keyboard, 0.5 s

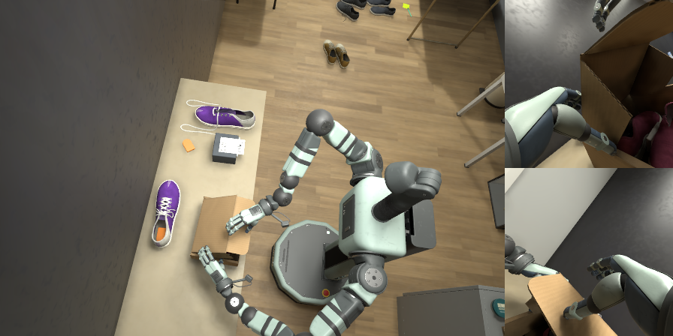R 60 1208 272, -48 74 -46, -75 -62 -22, 72, tips 13 -4 105, 17 82 106, 3 81 105, -11 82 102. L -32 1331 207, -18 65 74, 65 64 -41, 81, tips 13 8 104, 17 -82 106, 3 -88 105, -11 -88 102. Base. Camera 2364, 8 91 40, 100 -9 0

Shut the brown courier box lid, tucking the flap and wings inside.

R> a2 f40 w3 e1 x16 thumb 1 10 0 index 0 -6 0 middle 0 -5 0 ring 0 -3 0 L> x1 thumb 0 1 0 index 0 1 1
